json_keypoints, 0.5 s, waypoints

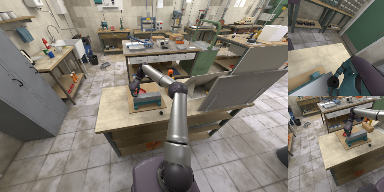R 622 96 151, 1 0 -100, -55 84 -1, 14, tips 16 27 125, 15 66 125, 7 45 63, -10 43 56, -22 41 51. Base. Camera 25 138 709, 71 -14 -69, -19 -98 0
{"arm": {"points": [620.3, 95.8, 271.0, 631.3, 81.8, 151.1, 612.6, 110.3, 150.9], "thumb": [16.1, 26.5, 124.5], "index": [14.9, 66.0, 124.8], "middle": [6.7, 45.1, 62.6], "ring": [-9.9, 42.5, 55.8], "little": [-21.7, 41.4, 50.9]}, "base": [0.0, 0.0, 0.000]}

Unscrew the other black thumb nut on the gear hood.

{"arm": {"points": [621.2, 96.4, 276.4, 623.9, 73.7, 156.4, 618.2, 119.2, 156.4], "thumb": [16.2, 17.6, 123.9], "index": [14.8, 73.6, 125.1], "middle": [6.7, 44.1, 67.6], "ring": [-10.0, 40.7, 60.0], "little": [-21.7, 40.4, 54.0]}}
